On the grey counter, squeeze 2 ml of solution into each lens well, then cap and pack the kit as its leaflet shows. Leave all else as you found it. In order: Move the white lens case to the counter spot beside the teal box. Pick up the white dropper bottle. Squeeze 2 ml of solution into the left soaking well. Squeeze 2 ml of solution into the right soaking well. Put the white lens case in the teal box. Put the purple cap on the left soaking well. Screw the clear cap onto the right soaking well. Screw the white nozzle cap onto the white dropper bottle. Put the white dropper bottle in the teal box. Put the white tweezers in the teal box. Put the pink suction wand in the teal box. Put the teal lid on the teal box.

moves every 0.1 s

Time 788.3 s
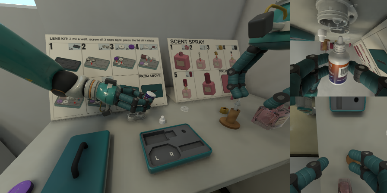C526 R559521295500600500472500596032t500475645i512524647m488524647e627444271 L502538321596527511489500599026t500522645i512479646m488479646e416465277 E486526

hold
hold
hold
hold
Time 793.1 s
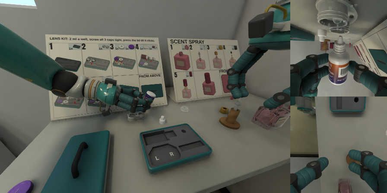C526 R559521295500600500472500596032t500475645i512524647m488524647e627444271 L502538321596527511489500599026t500522645i512479646m488479646e416465277 E486526

hold
hold
hold
hold
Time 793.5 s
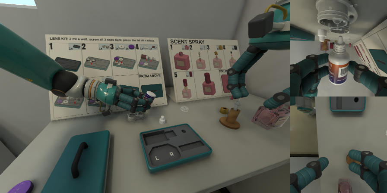C526 R559521295500600500472500596032t500475645i512524647m488524647e627444271 L502538321596527511489500599026t500522645i512479646m488479646e416465277 E486526

hold
hold
hold
hold
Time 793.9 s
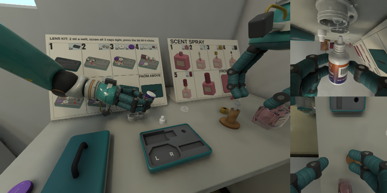C526 R559521295500600500472500596032t500475645i512524647m488524647e627444271 L502538321596527511489500599026t500522645i512479646m488479646e416465277 E486526

hold
hold
hold
hold
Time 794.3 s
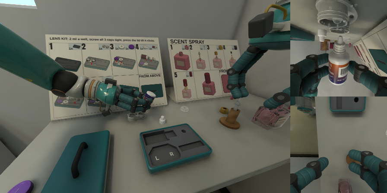C526 R559521295500600500472500596032t500475645i512524647m488524647e627444271 L502538321596527511489500599026t500522645i512479646m488479646e416465277 E486526

hold
hold
hold
hold
